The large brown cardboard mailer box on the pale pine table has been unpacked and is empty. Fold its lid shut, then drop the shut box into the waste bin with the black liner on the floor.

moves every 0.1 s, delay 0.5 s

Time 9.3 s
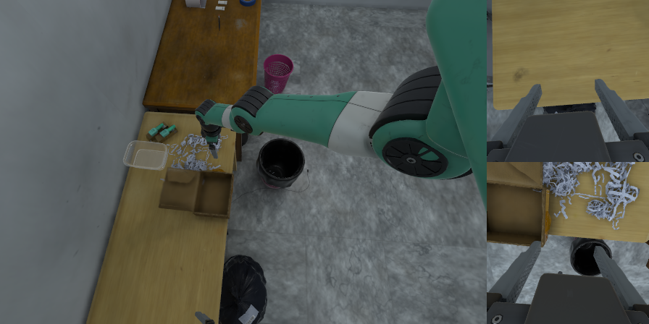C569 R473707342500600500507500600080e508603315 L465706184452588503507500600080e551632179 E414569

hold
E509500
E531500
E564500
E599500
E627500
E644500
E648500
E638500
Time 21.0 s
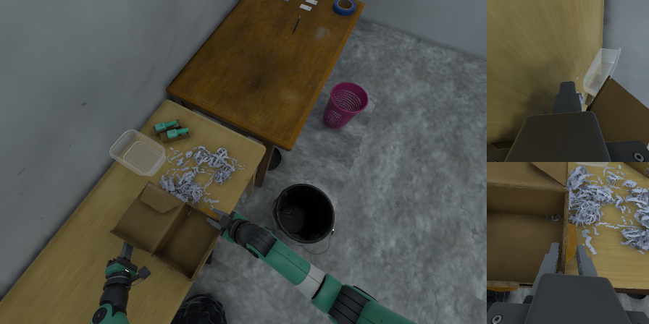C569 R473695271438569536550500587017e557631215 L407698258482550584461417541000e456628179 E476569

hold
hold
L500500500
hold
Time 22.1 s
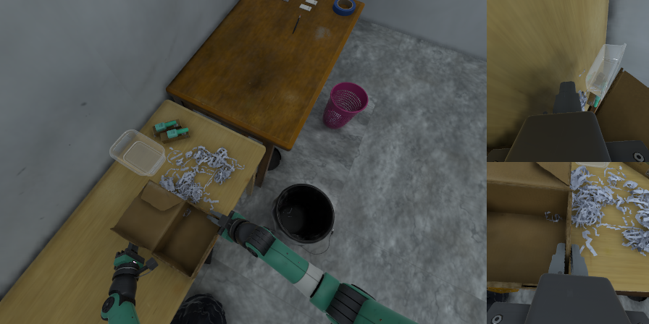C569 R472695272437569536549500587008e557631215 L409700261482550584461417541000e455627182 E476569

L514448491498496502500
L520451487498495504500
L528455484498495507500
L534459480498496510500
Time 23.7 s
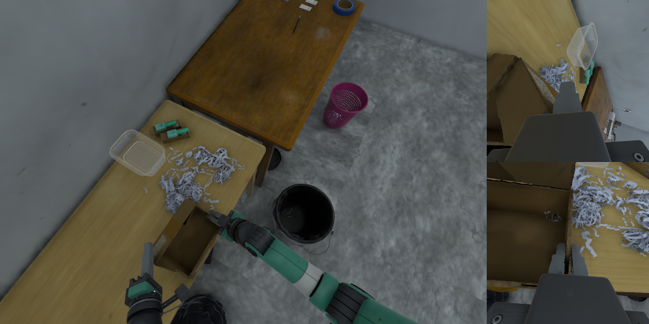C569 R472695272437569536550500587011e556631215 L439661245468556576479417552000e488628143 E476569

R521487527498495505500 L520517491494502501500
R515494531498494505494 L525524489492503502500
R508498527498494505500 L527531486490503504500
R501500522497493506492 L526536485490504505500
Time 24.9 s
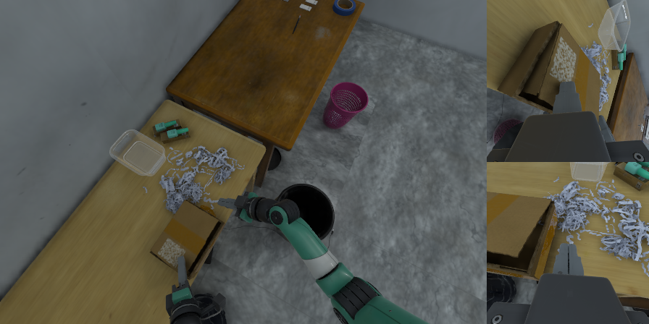C569 R479686281425563520535512593000e558630222 L457680236468568566486428568000e476626136 E476569

hold
hold
R498501499 L498490498498499500500
R495501498 L492479496497499501500
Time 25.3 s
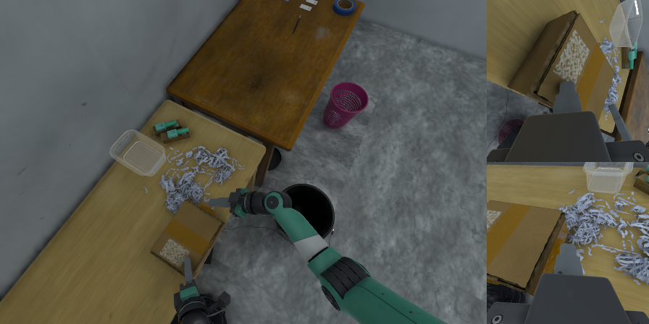C569 R472688281418556511525519595000e554627228 L458686236468568566486428568000e475626137 E476569

R493503496500501500500 L478476492497498502500
R492504496 L464482488497498503540
R493506497 L454490485498498503540
R494507498 L451496485498498503540
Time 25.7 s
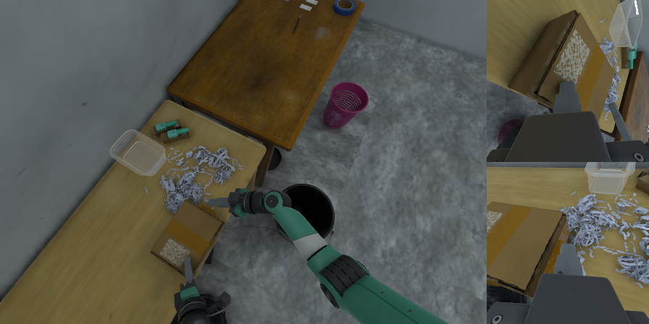C569 R472688281417555510524519595000e554627229 L458686236468568566486428568000e475626137 E476569

R495508499 L459503490499499503540
R496509499 L470511497499499502530
R497509499 L479518503
R497509499 L485521507
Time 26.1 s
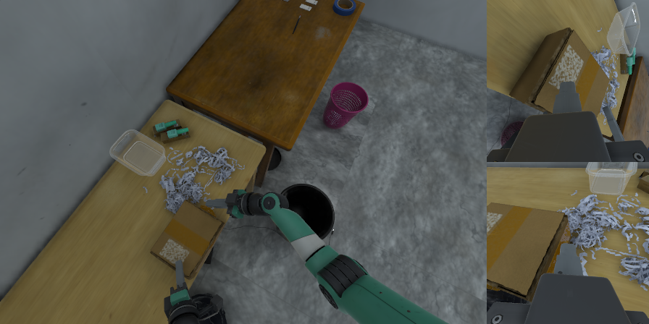C569 R470689280417555511525519595000e552627229 L450680233466570563486430570003e482625135 E476569

R497509498 L492520511
R497507496 L499516515
R495505492 L505511517
R494501489 L508504518
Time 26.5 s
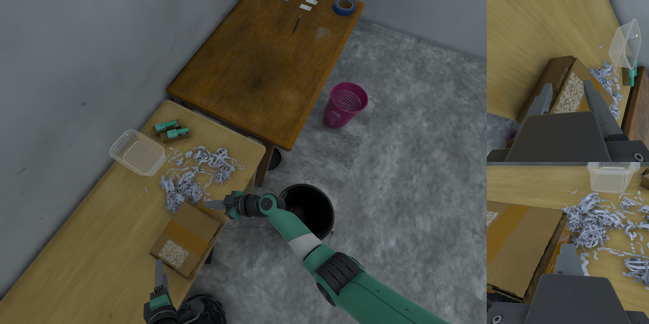C569 R468691279417555511525519595000e551626230 L439683231464570562486431571047e491626141 E476569

R495496489500501500500 L508497513500501500500
R498489491 L507489508501502500500
R504480488500502501500 L507478506503504501500
R508471484500504502500 L508468504504505501500
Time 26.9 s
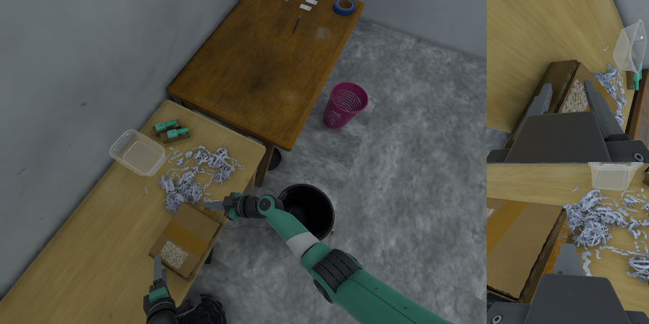C569 R467693278417555511525519595000e549626231 L437688234463570561486431571047e488628145 E476569

R512464481500505503500 L509461503505507502500
R514461480500506504500 L510458502505508502500
R514459480500506505500 L510456502506509502500
R513461481500506505500 L510458503506508502500
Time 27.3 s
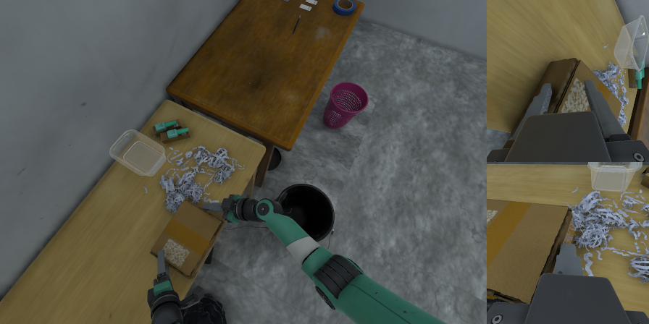C569 R467691278418555514528517594000e552627227 L439687236463571560488432572049e486628144 E476569

R508471484 L509468503
R503482488 L507480504505504499500
R499492492499499502500
L504495506504502498500
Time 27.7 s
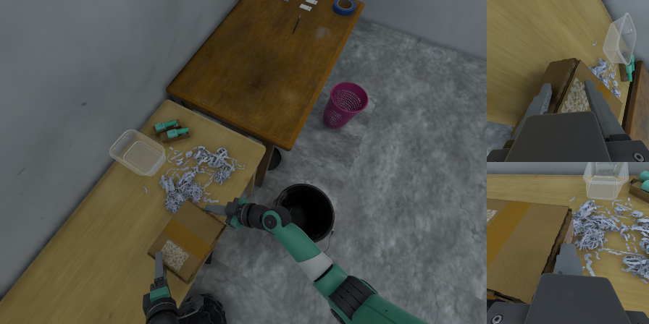C569 R472680274418553522535516592000e560631215 L441675235465569564496431572049e488627141 E476569

hold
hold
L504498506
hold
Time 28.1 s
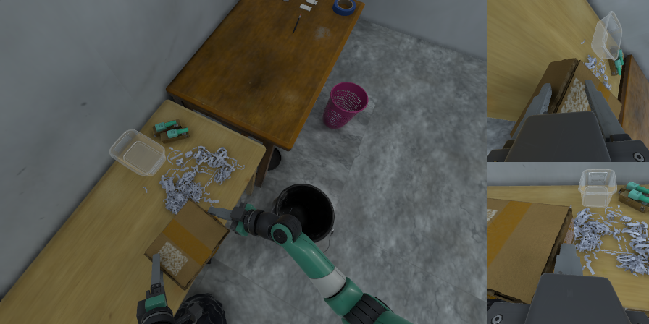C569 R475673272418551526539516591000e565632210 L442668234467567567500429571049e490626139 E476569

hold
B499499499
B498498497
B498497495
B498496494
B497495493
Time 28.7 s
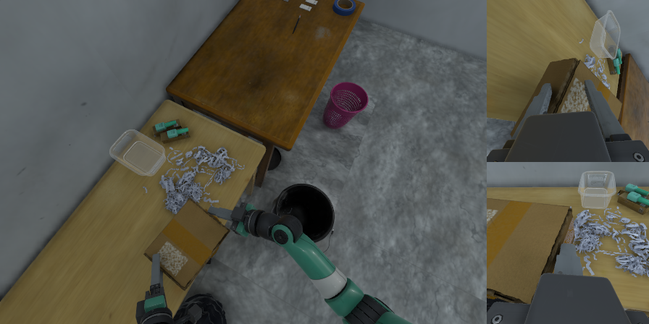C569 R475672272418550527539515591000e565632209 L442668234467566567501429571049e490626139 E476569

B496494492
B496493491
B496493490
B496492490
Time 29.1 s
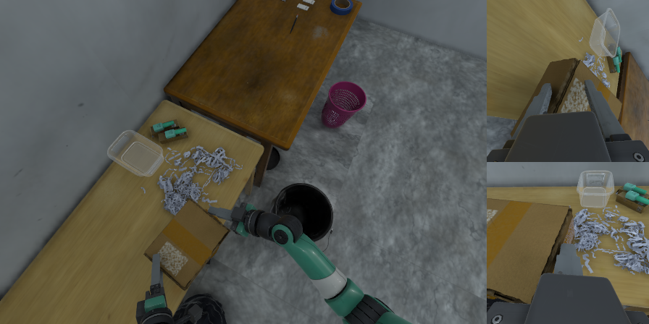C569 R475672272418550527539515591000e565632209 L442668234467566567501429571049e490626139 E476569

B495492489
B494491488
B494491487
B494490487
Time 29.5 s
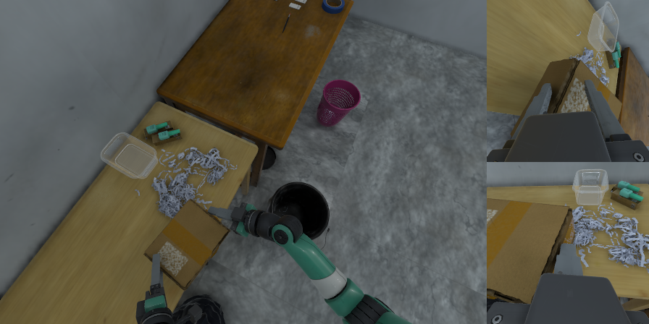C569 R475672272418550527539515591000e565632209 L442668234467566567501429571049e490626139 E476569

B494490487
B494490487
R496501493 B495491487
B495491487
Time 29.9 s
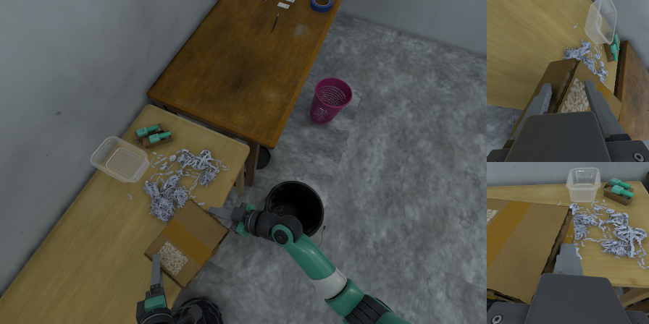C569 R475672272418550527539515591000e565632209 L442668234467566567501429571049e490626139 E476569

B494491487
B494491487
B494491488
B495491489
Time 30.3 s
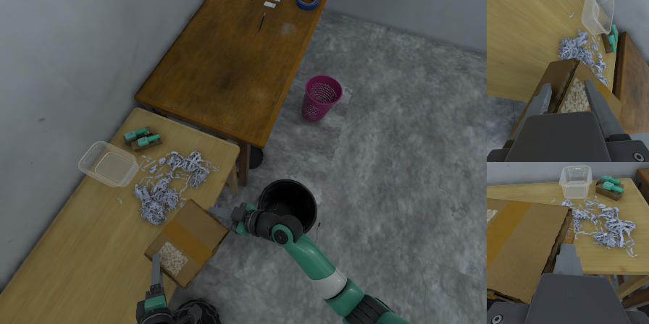C569 R475672272418550527539515591000e565632209 L442668234467566567501429571049e490626139 E476569

B496492490
B496493490
B496494491
B496495492
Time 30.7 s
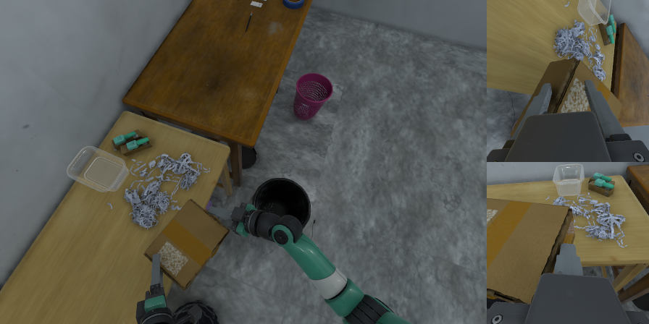C569 R475672272418550527539515591000e565632209 L442668234467566567501429571049e490626139 E476569

B497495493
B498496495
B499497496
B499498497
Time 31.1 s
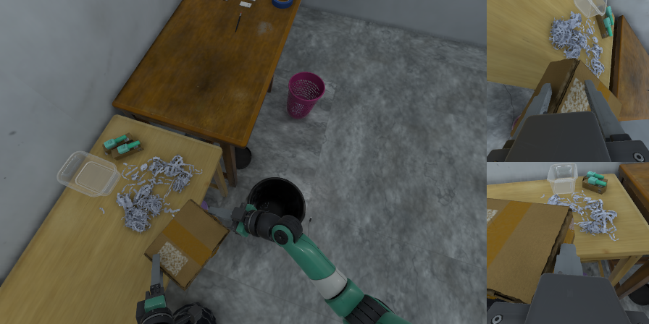C569 R475672272418550527539515591000e565632209 L442668234467566567501429571049e490626139 E476569

hold
B497496495
B491486481
B483473462
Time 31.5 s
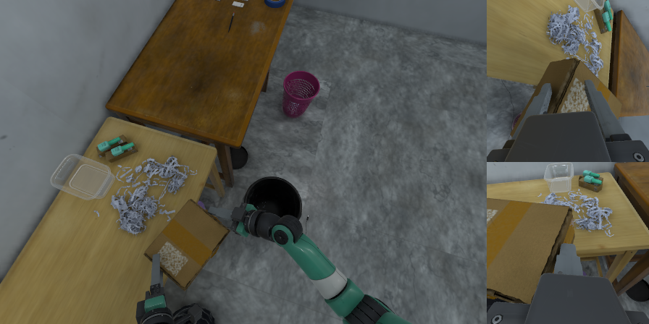C569 R475672272418550527539515591000e565632209 L442668234467566567501429571049e490626139 E476569

B475462447
B472457441
B474460445
B480470458
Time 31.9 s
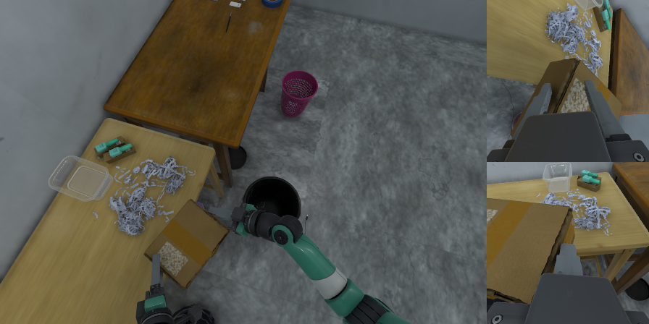C569 R475672272418550527539515591000e566632209 L442667234467566567501429571049e491626139 E476569

B489484477
hold
hold
hold
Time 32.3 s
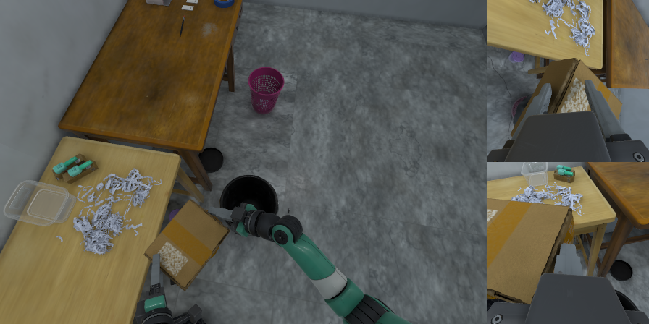C569 R476672272418550527539515591000e565632209 L443668234467567567501429571049e490626139 E476569

hold
hold
hold
hold
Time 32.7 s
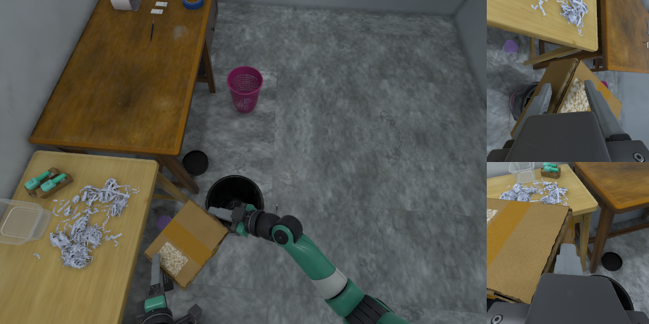C569 R475672272418550527539515591000e565632209 L442668234467566567501429571049e491626139 E476569

R496503494 L504501506
R496506494e499506501 L504504506e499506501
R496511494e499511501 L504509506e499512501
R496516494e499517501 L504514506e499518501
R496521494e499521501 L504518506e499522501
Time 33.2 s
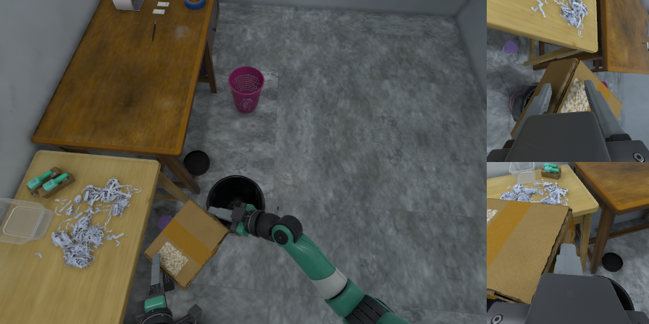C569 R475672272418550527539515591000e565632209 L442668234467566567501429571049e490626139 E476569

R496526494e499525501 L504523506e499526501
R496530494e499528501 L504527506e499529501
R496534493e499530501 L504532506e499530501
R496536493e499530501 L504533506e499531501
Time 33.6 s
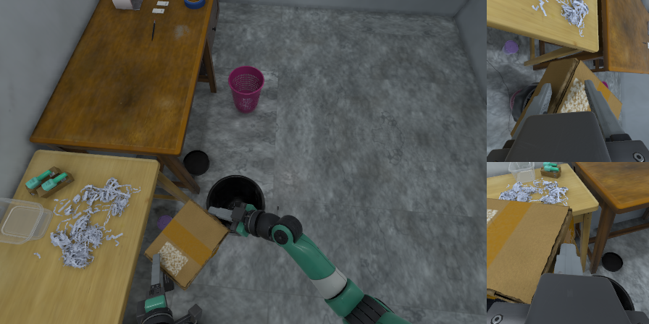C569 R475672272418550527539515591000e565632209 L442668234467566567501429571049e490626139 E476569

R496535493e499530501 L504533506e499531501
R496535494e499530501 L504532506e499531501
R495532494e499530501 L504530506e499531501
R495532494e499530501 L504529506e499531501
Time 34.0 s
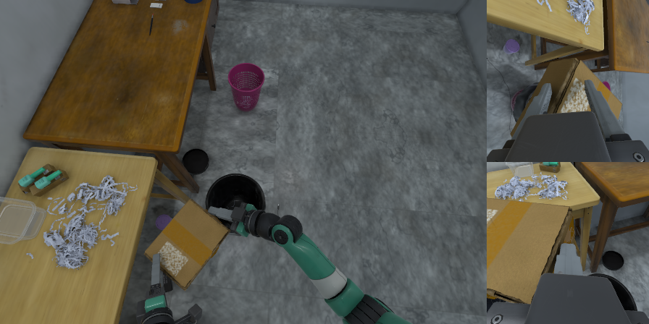C569 R475673272418550527539515591000e565632209 L442668234467566567501429571049e490626139 E476569

R496531494e499530501 L504529506e499531501
R496530494e499530501 L504527506e499531501
R496531494e499530501 L504528506e499531501
R496530494e499530501 L504527506e499531501
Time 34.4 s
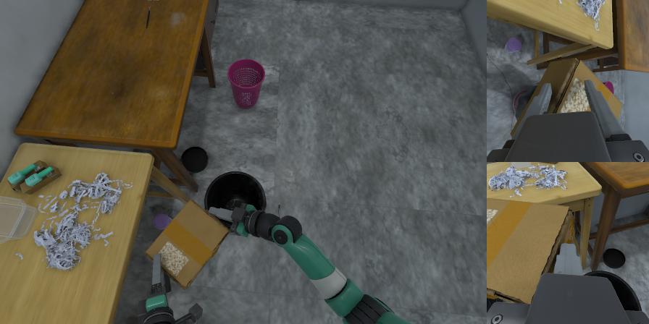C569 R475674272418550527539515591000e565632210 L442669234467566567501429571049e490626139 E476569

R496531494e499530501 L504528506e499531501
R496530493e499530501 L504528506e499531501
R496530493e499530501 L504527506e499531501
R496531493e499530501 L503529506e499531501
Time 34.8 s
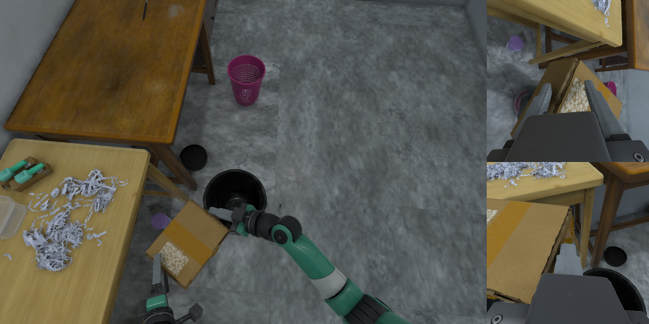C569 R475674272418550527539515591000e565632210 L442669234467566567501429571049e490626139 E476569

R496531494e499530501 L503528506e499531501
R496530494e499530501 L504528506e499531501
R496531494e499530501 L504528506e499531501
R496530494e499530501 L504528506e499531501
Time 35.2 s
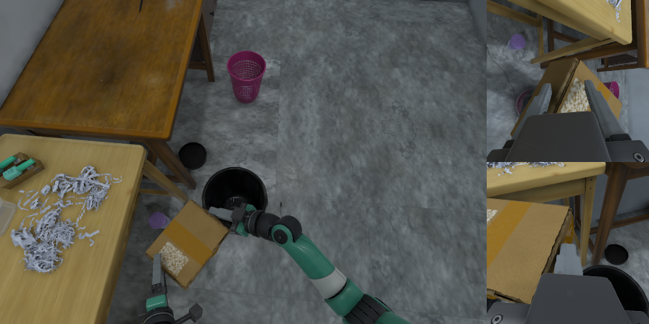C569 R475674272418550527539515591000e565632210 L442669234467566567501429571049e490626139 E476569

R496532494e499530501 L504529506e499531501
R496531494e499530501 L504528506e499531501
R495531494e499530501 L504529506e499531501
R495530494e499530501 L504527506e499531501
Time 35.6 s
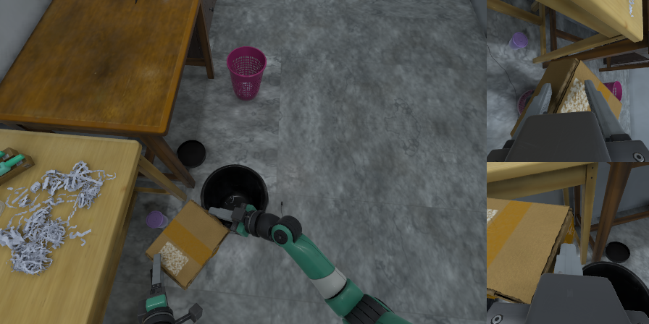C569 R475674272418550527539515591000e565632210 L442669234467566567501429571049e490626139 E476569

R495530494e499530501 L504528506e499531501
R496530493e499530501 L504527506e499531501
R496530493e499530501 L504528506e499531501
R496531493e499530501 L504529506e499531501
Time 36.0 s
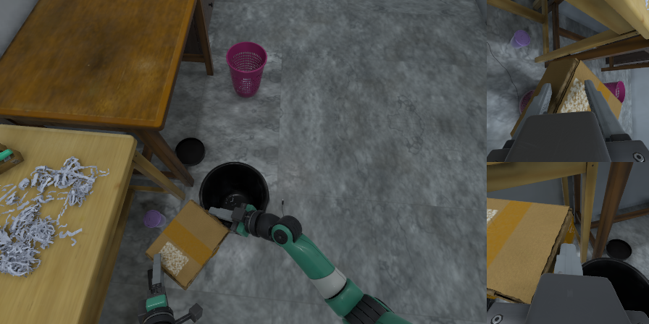C569 R475674272418550527539515591000e565632210 L442669234467566567501429571049e490626139 E476569

R496532494e499530501 L504529506e499531501
R496532494e499530501 L504529506e499531501
R496530494e499530501 L504528506e499531501
R496530494e499530501 L504527506e499531501
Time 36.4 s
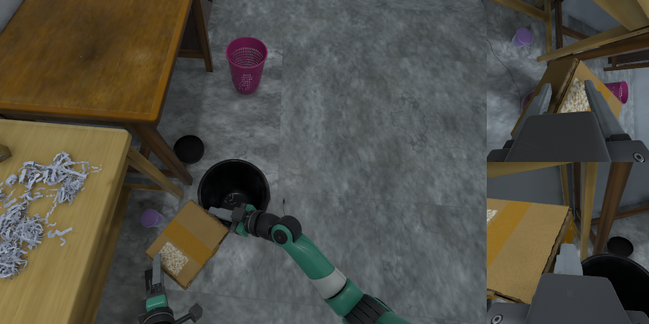C569 R475674272418550527539515591000e565632210 L442669234467566567501429571049e490626139 E476569

R496530494e499530501 L504527506e499531501
R496530494e499530501 L504527506e499531501
R496528494e499530500 L503526506e499531501
R496525494e500530500 L503523506e499531501
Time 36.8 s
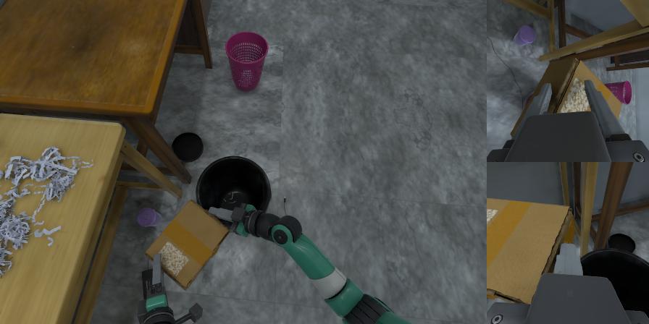C569 R475674272418550527539515591000e565632210 L442669234467566567501429571049e490626139 E476569

R496521493e500526500 L503519506e499527501
R496516493e500520500 L504514506e499520501
R496511493e499512501 L504509506e499513501
hold
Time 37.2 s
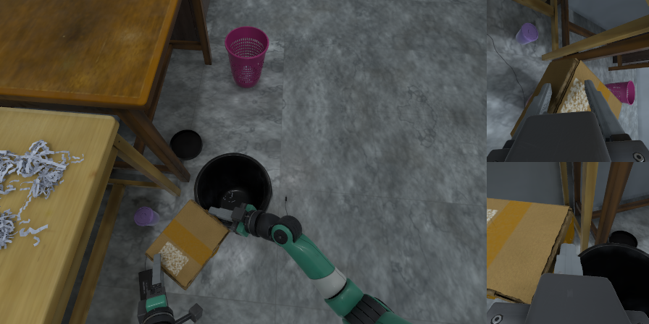C569 R475674272418550527539515591000e565632210 L442669234467566567501429571049e490626139 E476569

hold
L504499506
hold
hold
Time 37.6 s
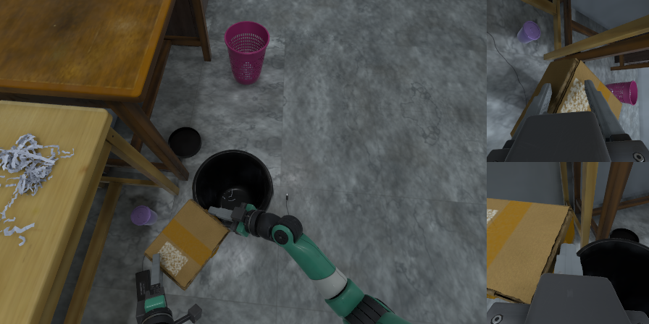C569 R475672272418550527539515591000e565632209 L442668234467566567501429571049e490626139 E476569

R507511507498502501500 L511508523502504497500
R518520520497506500500 L517517541502508497500
R528527532497510500500 L524524558502512497500
R533528538496511500500 L527525567502514496500
R536526540496512500500 L530522570501515496500
R538522541496513500500 L532518571501516496500
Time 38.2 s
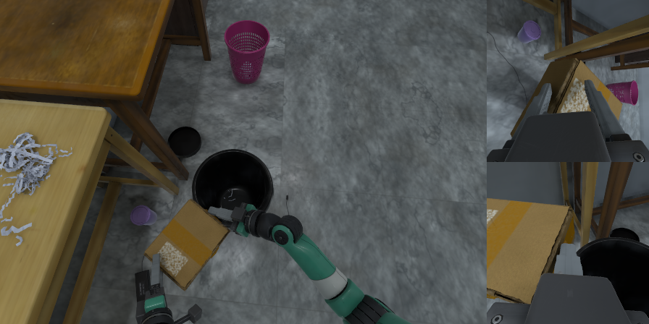C569 R476672272418550527539515591000e565632209 L442668234467566567501429571049e490626139 E476569

R538517542497514499500 L534513573501516496500
R538513543497514499500 L535509574501517495500
R538510543497514499500 L536506575501517495500
R537509542496513500500 L536505574501517495500
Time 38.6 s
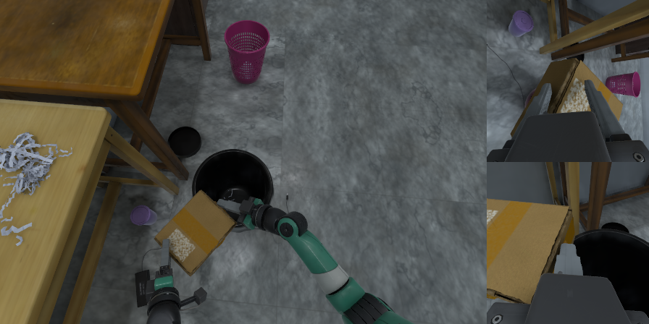C569 R484679282422551535549516586000e565632211 L447675249474568569508430571049e482630150 E476569

R533511539497512500500 L535508570501515495500
R529516534497511500500 L532513563501514495500
R522523527497509500500 L528520552501511496500
R516530520497507500500 L524526541501509496500
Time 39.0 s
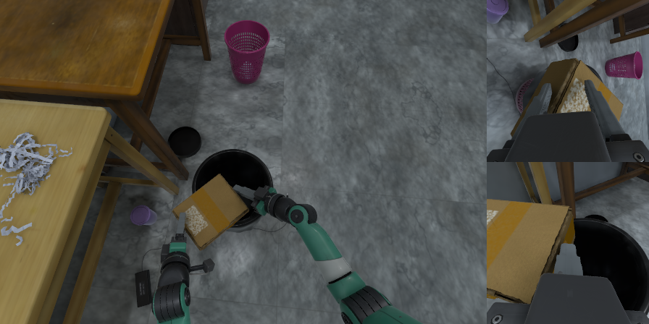C569 R497684296429553546562517577000e564631215 L455680269486569571518432571049e476632168 E476569

R509536514 L520533530501507496500
R505538508498503501500 L517535522501505496500
R501530503 L513527515
R497519499
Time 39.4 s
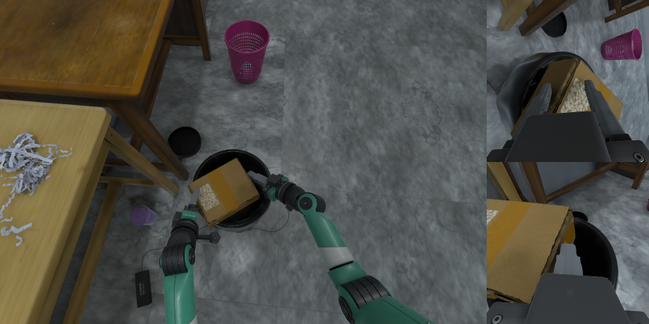C569 R509687309436555555572517567000e564630222 L463683288498570571527432568049e473629187 E476569

hold
hold
L507499502
hold
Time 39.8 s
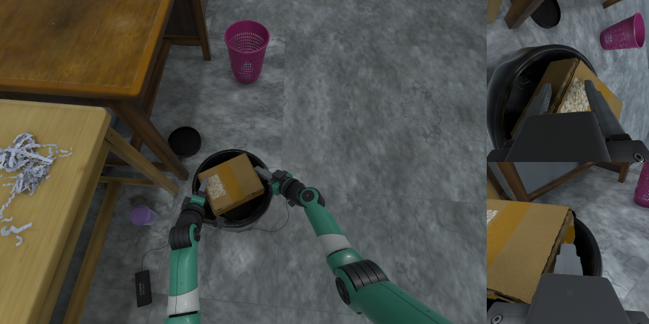C569 R514697315441555558577517562000e562628231 L467693297503571570532432566049e472624199 E476569

R494500496 L505498502
R503499500 L496498498502501497500
R513496504499497502524 L487496494
R518489507 L482489492503501498500
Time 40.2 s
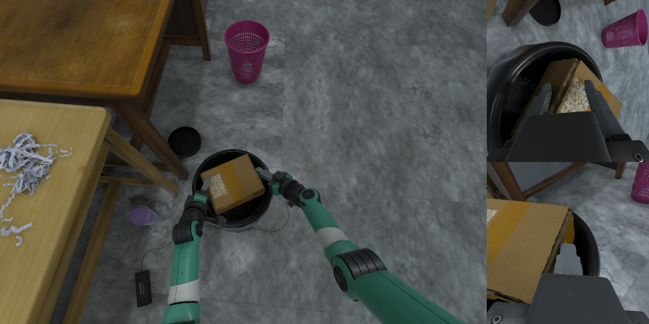C569 R514701315442556559578517560000e561627233 L467696298504571570532432566049e472623201 E476569

R521480507500499501540 L481480489504500500508
R518469494500500501540 L492469483505500501500
R517461480500500500540 L503460474505500502532
R516456469499500500540 L513456468506500502500
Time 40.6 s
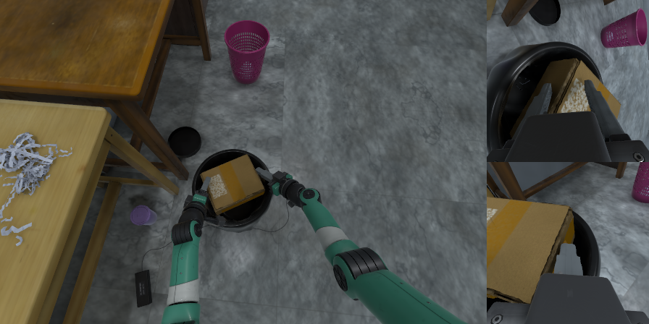C569 R515701315440556558577518561000e562627234 L466695298505570571531431566048e471623201 E476569

R515455464499501499533 L516455466506500502500
R511465472 L514465474505500502500
R506478483 L508477484
hold
